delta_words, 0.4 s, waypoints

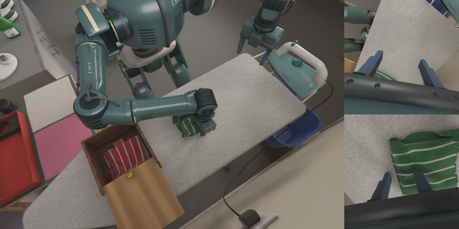R 63 673 274, -1 100 3, -49 -3 87, 48. L 250 518 482, 0 100 1, 76 0 -65, 80. Base. Camera 813, -5 90 44, 100 6 0

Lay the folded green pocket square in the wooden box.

R left 1 down 14 tipaway 0 L right 0 open 1 B500500500
